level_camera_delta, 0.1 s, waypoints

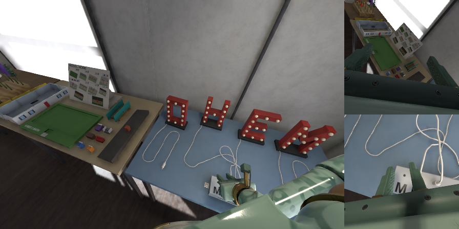R 220 566 197, -6 74 67, 100 -1 10, 30. L -523 71 105, -38 29 88, 86 -23 45, 110. Base. Head -17 44. Camera 687, 0 70 72, 100 0 0

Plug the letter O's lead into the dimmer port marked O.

R439500530474509498500 L500500500 B500500500 E501500
